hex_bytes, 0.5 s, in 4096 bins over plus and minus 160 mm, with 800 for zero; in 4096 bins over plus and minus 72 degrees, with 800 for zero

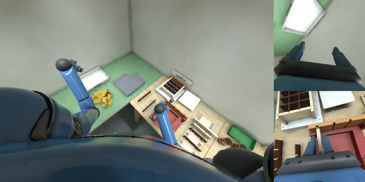R 264 773 315, 48 77 43, 67 0 -75, 25. L -485 510 533, -36 67 65, -83 -55 11, 94. Base. Camera 861, 0 85 52, 100 0 0

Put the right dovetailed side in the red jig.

A65A4863377678E8FFBB9800800800800800800000800800800
